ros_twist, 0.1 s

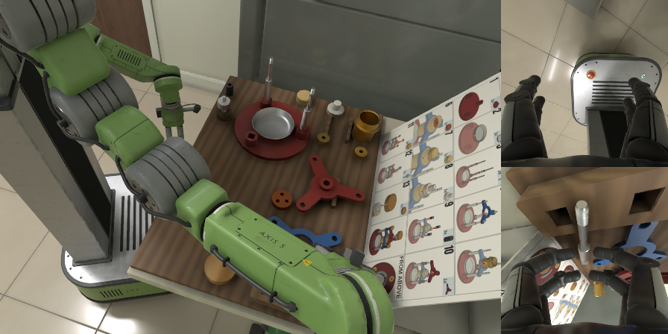R 500 -497 897, 34 45 -83, -80 60 0, 21, tips 18 -18 131, 18 19 131, -18 13 129, -18 -14 129. L 208 160 526, 0 0 -100, 0 -100 0, 126, tips 18 74 147, 18 -74 147, -18 -74 147, -18 74 147. Base. Camera 265 -697 1526, 14 57 -81, 98 -16 6

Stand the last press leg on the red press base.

right_twist: {linear: {x: 0.000, y: 0.000, z: 0.000}, angular: {x: 0.00, y: 0.00, z: 0.00}}
right_gripper: {position: 0.022}
right_thumb: {thumb_x: 0.000, thumb_y: 0.000, thumb_z: 0.000}
right_index: {index_x: 0.000, index_y: 0.000, index_z: 0.000}
right_middle: {middle_x: 0.000, middle_y: 0.000, middle_z: 0.000}
right_ring: {ring_x: 0.000, ring_y: 0.000, ring_z: 0.000}
left_twist: {linear: {x: 0.000, y: 0.000, z: 0.000}, angular: {x: 0.00, y: 0.00, z: 0.00}}
left_gripper: {position: 0.126}
left_thumb: {thumb_x: 0.000, thumb_y: 0.000, thumb_z: 0.000}
left_index: {index_x: 0.000, index_y: 0.000, index_z: 0.000}
left_middle: {middle_x: 0.000, middle_y: 0.000, middle_z: 0.000}
left_ring: {ring_x: 0.000, ring_y: 0.000, ring_z: 0.000}
cmd_vel: {linear: {x: 0.000, y: 0.000}, angular: {z: 0.00}}
